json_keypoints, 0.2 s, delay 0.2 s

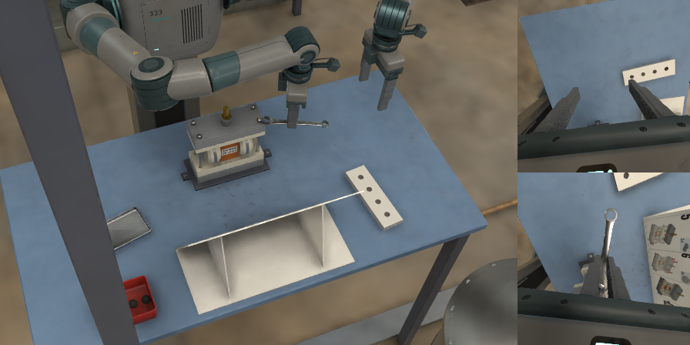R 523 177 1079, 0 -1 -100, 90 -43 0, 13. L 538 399 1119, 0 0 -100, 100 -3 0, 98. Base. Camera 1532 -394 2420, -53 26 -81, 39 92 3
{"right": {"points": [522.5, 177.5, 1199.3, 507.7, 184.0, 1079.3, 537.7, 169.9, 1079.4]}, "left": {"points": [538.1, 399.6, 1239.2, 596.6, 397.2, 1119.1, 478.9, 401.2, 1119.4]}, "base": [0.0, 0.0, 0.000]}

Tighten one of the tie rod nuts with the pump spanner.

{"right": {"points": [522.9, 167.6, 1199.1, 513.9, 171.2, 1079.1, 531.9, 162.5, 1079.1]}, "left": {"points": [538.2, 399.5, 1239.2, 596.7, 397.2, 1119.0, 479.0, 401.2, 1119.4]}, "base": [-0.2, 0.0, 0.000]}
